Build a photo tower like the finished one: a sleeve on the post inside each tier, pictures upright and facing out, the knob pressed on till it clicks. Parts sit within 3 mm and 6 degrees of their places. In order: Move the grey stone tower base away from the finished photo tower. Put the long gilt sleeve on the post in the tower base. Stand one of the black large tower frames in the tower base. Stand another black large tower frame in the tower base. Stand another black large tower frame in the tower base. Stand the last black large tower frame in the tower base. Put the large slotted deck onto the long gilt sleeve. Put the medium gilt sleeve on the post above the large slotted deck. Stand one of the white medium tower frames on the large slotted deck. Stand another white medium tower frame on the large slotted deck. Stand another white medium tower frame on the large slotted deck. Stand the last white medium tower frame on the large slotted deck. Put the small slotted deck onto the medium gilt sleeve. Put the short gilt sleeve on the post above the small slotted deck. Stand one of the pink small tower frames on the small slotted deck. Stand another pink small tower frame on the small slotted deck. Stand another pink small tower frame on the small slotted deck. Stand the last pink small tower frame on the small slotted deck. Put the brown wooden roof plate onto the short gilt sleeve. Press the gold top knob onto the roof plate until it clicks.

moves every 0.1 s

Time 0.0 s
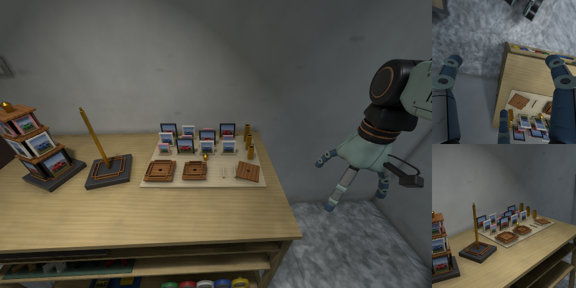C537 R579588324500600499404500527142t500418647i571541647m429541647e559516240 E516537

hold
R500498500
R500493500e500494500
R500487500e500487499
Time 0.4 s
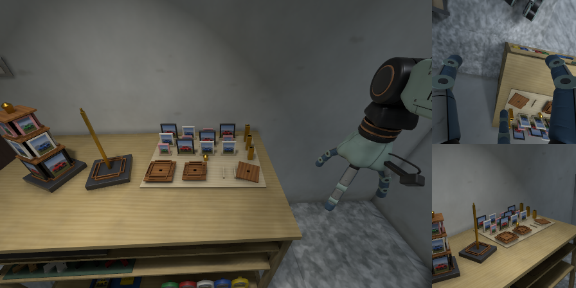C537 R579588324500600499404500527142t500418647i571541647m429541647e559517240 E516537

R500482500e500481499
R500478500e500480500
R500474500e500480500
R500476501e500481500
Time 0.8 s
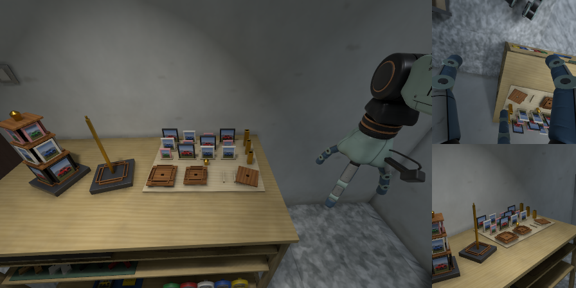C537 R579586325500600499404500527142t500418647i571541647m429541647e559517241 E516537

R500479501e500480500
R500481500e500480500
R501479500e500479499
R501479500e500479500
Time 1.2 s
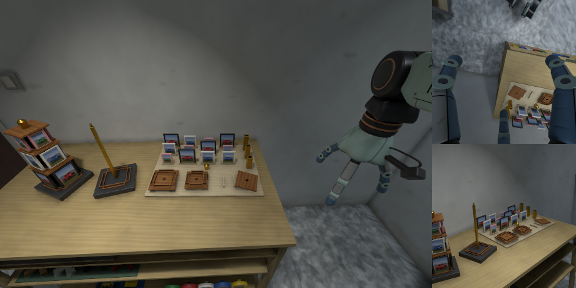C537 R580586326500600499404500527142t500418647i571541647m429541647e559517242 E516537

R500478501e500478500
R500479501e500478500
R500478500e500477499
R500478500501500500500e500476499
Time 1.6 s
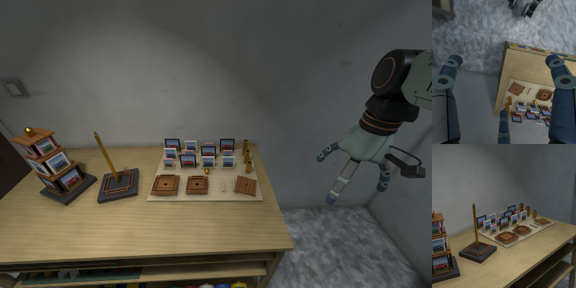C537 R580585327500600500404500527142t500418647i571541647m429541647e559517242 E516537

R500479501e500476499
R500481500e500476501
R500482500e500476501
R500485500e500476502
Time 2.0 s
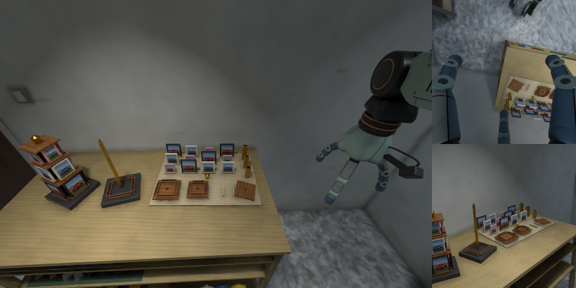C537 R580586327500600500404500527142t500418647i571541647m429541647e559516243 E516537

R500492500499500500500e500479502
R500499499
hold
hold
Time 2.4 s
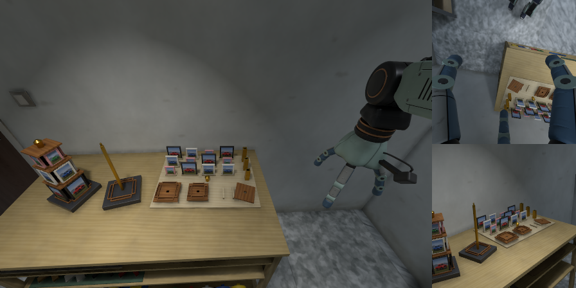C537 R580590327500600499404500527142t500418647i571541647m429541647e560514243 E516537

R499496498
hold
hold
B502502505
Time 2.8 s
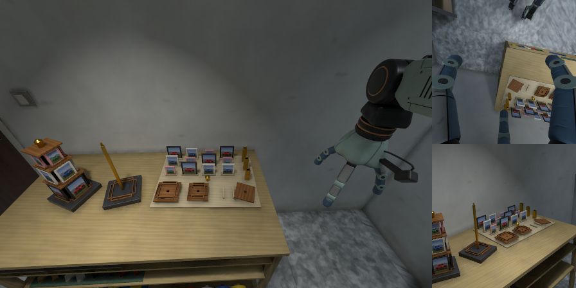C537 R580589327500600499404500527142t500418647i571541647m429541647e560514243 E516537

B505505513
B509509524
B513513534
B516517543
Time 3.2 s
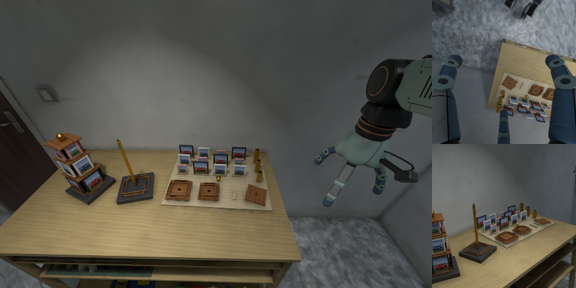C537 R580589327500600499404500527142t500418647i571541647m429541647e560514243 E516537

B519520552
B522523559
B524526566
B525528571
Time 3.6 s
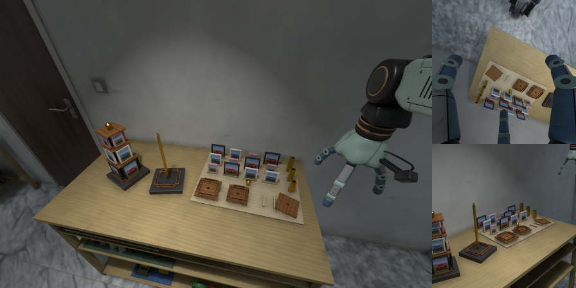C537 R580589327500600499404500527142t500418647i571541647m429541647e561514242 E516537

B527530576
B527531576
B528532578
B528531578
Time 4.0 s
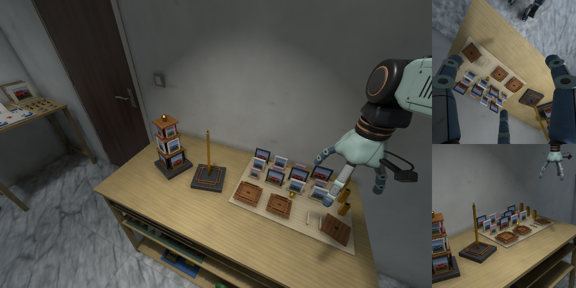C537 R580589327500600499404500527142t500418647i571541647m429541647e561514241 E516537

B527530578
B526530576
B525528571
B523525564
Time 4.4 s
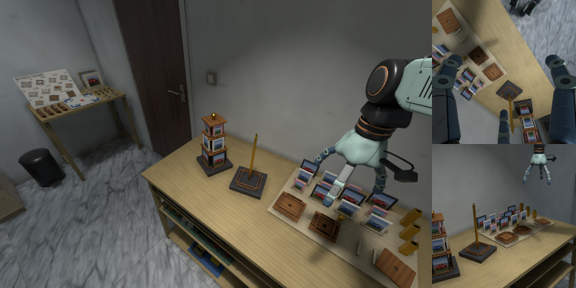C537 R580589327500600499404501527142t500418647i571541647m429541647e561514241 E516537

B522523559
B519520551
B516517543
B513514535
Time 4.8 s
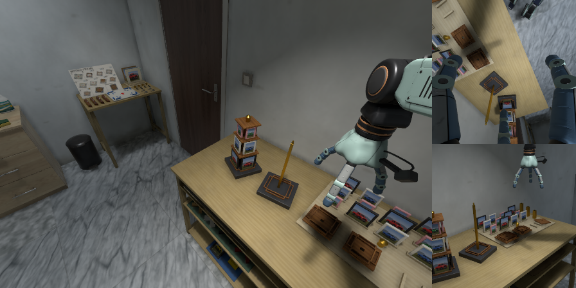C537 R580589327500600499404501527142t500418647i571541647m429541647e561514242 E516537

B509509525
B505505515
hold
hold
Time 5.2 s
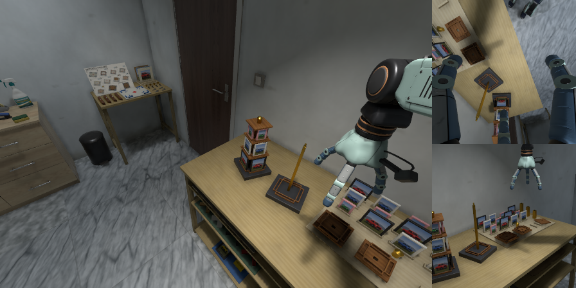C537 R580589327500600499404500527142t500418647i571541647m429541647e560514244 E516537

hold
hold
hold
E496501
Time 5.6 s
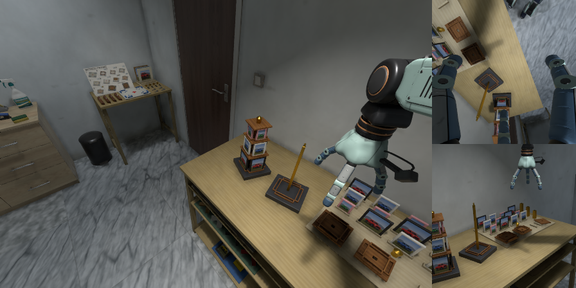C537 R580589327500600499404500527142t500418647i571541647m429541647e560514244 E516537

E478504
E448511
E413518
E387523
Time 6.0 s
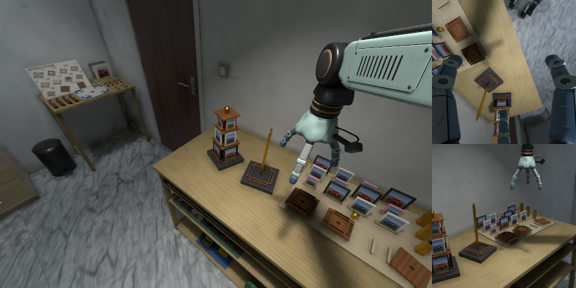C540 R554588344500600499400500503142t500418647i571541647m429541647e554513258 E502540

E371526
E373526
E389523
E420516
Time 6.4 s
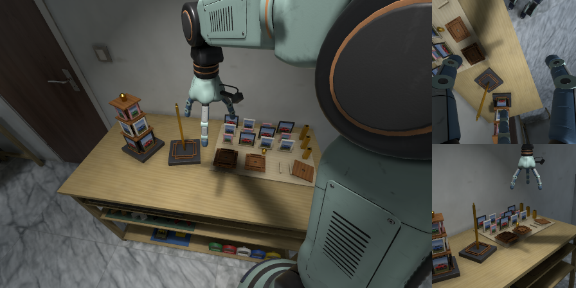C546 R489586356501600500412500452142t500418647i571541647m429541647e533511282 E472546

hold
hold
hold
hold
hold
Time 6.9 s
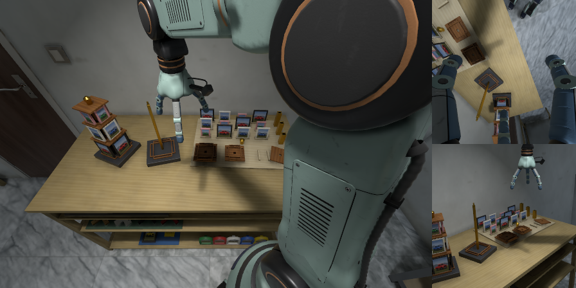C547 R476585354501600500418500443142t500418647i571541647m429541647e527511285 E466547

hold
hold
R498496503
R495492507
R488495516500502501500
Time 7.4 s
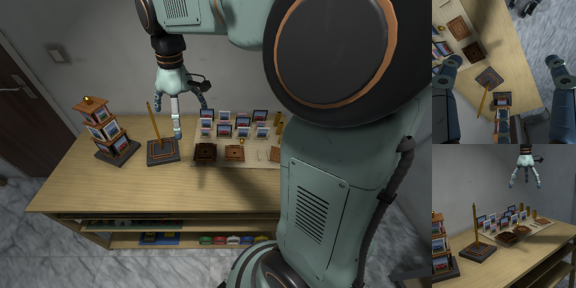C547 R474583356500600500418500443142t500418647i571541647m429541647e526511286 E466547

R481501525499506503500t500505500i495497500m505497500
R476507534497514507500t500512500i490494500m510494500
R474510537496522511500i490494500m510494500
R477510532494527514500t500510499i491495499m509495499
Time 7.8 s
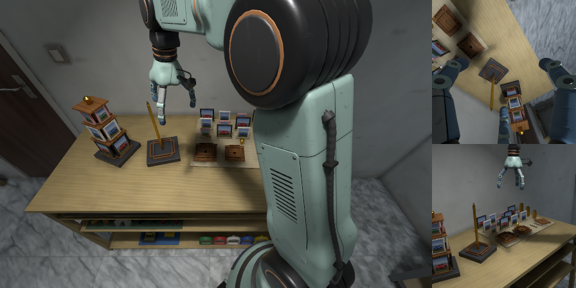C547 R463586370488599496407487466125t500429647i561535647m439535647e519517298 E466547

R481508525492529515500t500506500i491495500m509495500
R484507521489530515500t500505500i490495500m510495500
R485507519487530515500t500505500i490494500m510494500
R486506518485529515500t500507500i490494500m510494500
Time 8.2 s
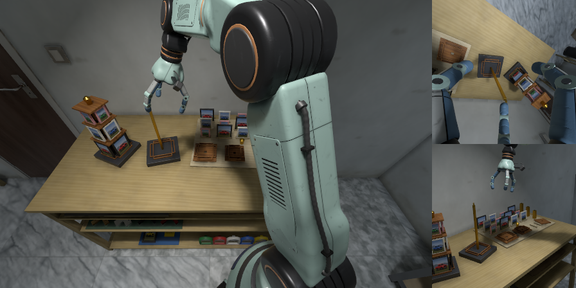C547 R455590379464593489407465514103t500437647i550529647m450529647e518521308 E466547

R487506517484528514500t500508500i490494500m510494500
R488505517482528513500t500508500i490494500m510494500
R488505517480527513500t500508500i490494500m510494500
R488505518479525513500t500508500i490494500m510494500
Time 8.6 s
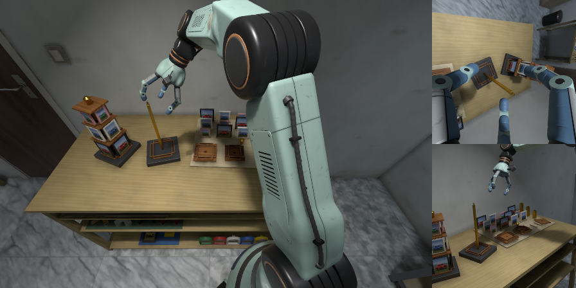C547 R449591386442580485430461560079t500446647i538522647m462522647e519526316 E466547

R487505519477523512500t500509500i489494500m511494500
R485505521475522512500t500510500i489494500m511494500
R482506523474521512500t500512500i495497500m505497500
R478508530474519511500t500512500i495497500m505497500
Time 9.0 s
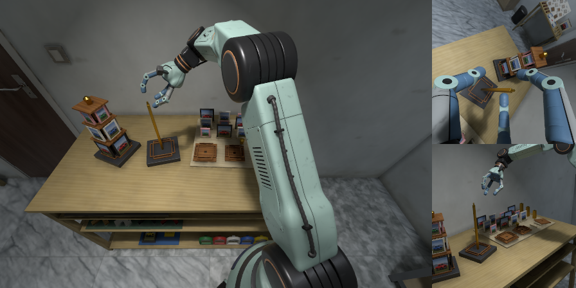C547 R441593396424561480461481590055t500459647i528516647m472516647e518535327 E466547

R474510534477516509500t500512500i497498500m503498500
R474515535483511507500t500504499i493496498m507496498
R477517530490506504500t500519493i474485487m526485487
R484520520t500506498i493496497m507496497
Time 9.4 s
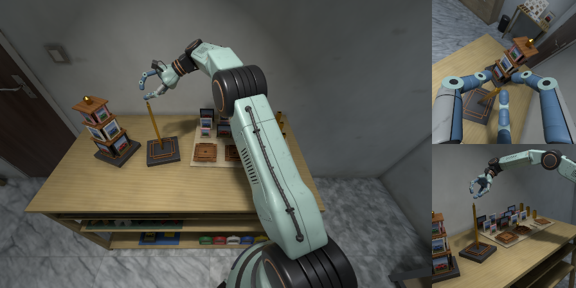C547 R431600410417551478475501597022t500474644i514508642m486508642e513555341 E466547

R491521510t500521492i479488488m521488488
R497513503t500494504i514508507m486508507
R500506501i514508506m486508506
R500502500500500501500
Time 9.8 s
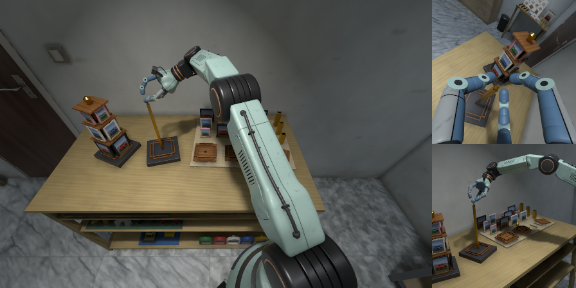C547 R429605411416550479475500597033t500473646i520512645m480512645e512561344 E466547

hold
R500500500t500499500
hold
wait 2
R500505502
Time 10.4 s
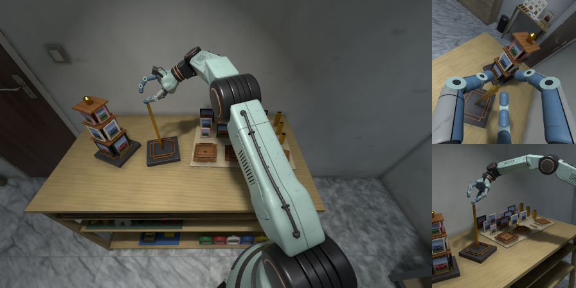C547 R429605411416550478475500597042t500471646i525514646m475514646e512561344 E466547

R500510504500501500500
R500517504
R500522502
R500524500t500511497i487492495m513492495
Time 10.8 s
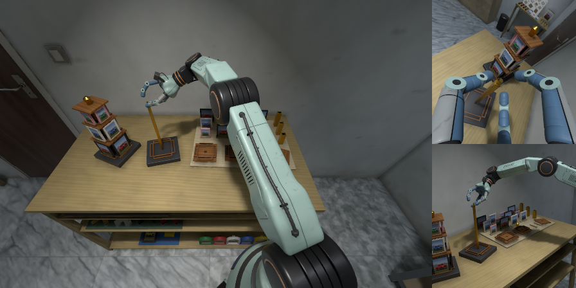C547 R429610413416550479476500597042t500471646i525514646m475514646e512565345 E466547

R500523500t500502500i498499500m502499500
R500519500t500516494i481489491m519489491
R500514500t500496501i505503502m495503502
R500507500i505503502m495503502
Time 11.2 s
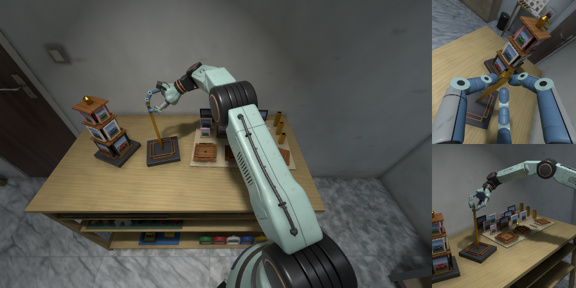C547 R429620413416550479476500597017t500480644i513507642m487507642e511567346 E466547

Rt500492503
Rt500497502i505503502m495503502
hold
hold
R500500499
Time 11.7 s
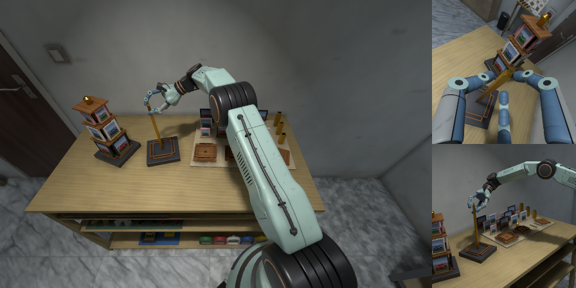C547 R429620413416550479476500597037t500473647i523513646m477513646e511568347 E466547

Rt500506499i496498500m504498500
hold
Rt500506500i496498500m504498500
Rt500505500i496498500m504498500
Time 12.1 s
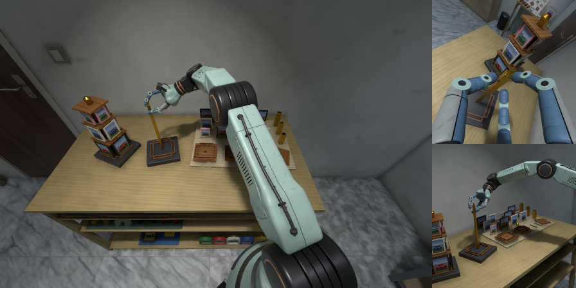C547 R429620412416550479476500597029t500478646i520512646m480512646e511567346 E466547

Rt500504500i496498500m504498500
Rt500501500i496498500m504498500
Ri496497500m504497500
Rt500499500i496497500m504497500
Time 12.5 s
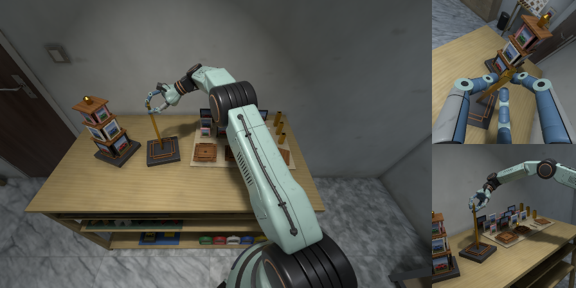C547 R429620412416550479476500597021t500480647i515509647m485509647e511567346 E466547

Ri496497500m504497500
Ri496498500m504498500
Ri495498500m505498500
Ri495498500m505498500
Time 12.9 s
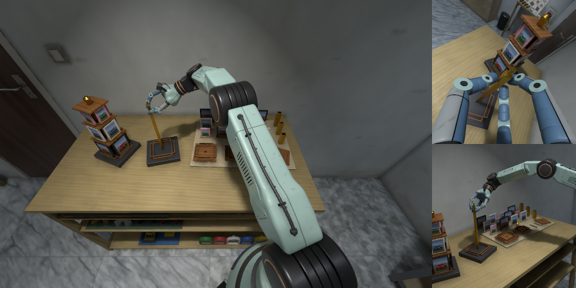C547 R429620412416550479476500597015t500479647i511506647m489506647e511567346 E466547

Ri495497500m505497500
Ri495497500m505497500
Ri500499499m505496499
Rt500505498i496497497m504497497
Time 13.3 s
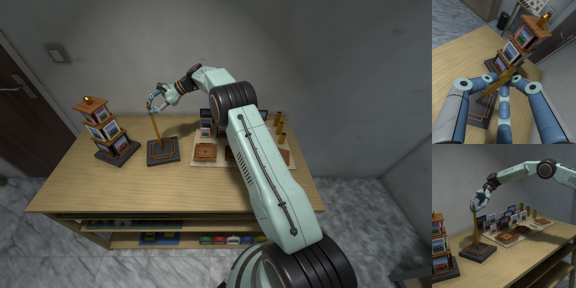C547 R429620413416550479476500597009t500479647i508505647m494505648e511567346 E466547

Rt500507498i495496496m505496496
R500500499i493495496
Rt500506498
Ri495495497m505495497
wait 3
R500500500t500509496i490492493m510492493
Rt500524487i473483478m527482477
Rt500537473i460475454m539475453
Rt500543463i457474438m543474437
Rt500542464
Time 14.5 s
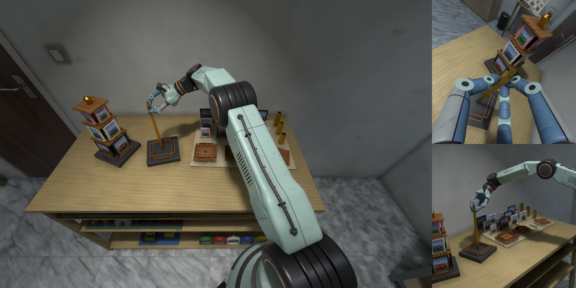C547 R429621412416550479476500597003t500483646i504504645m495504646e511567346 E466547

hold
Rm542474438
Rt500541466i458474440
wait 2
R501497501
R501493501
R501488501
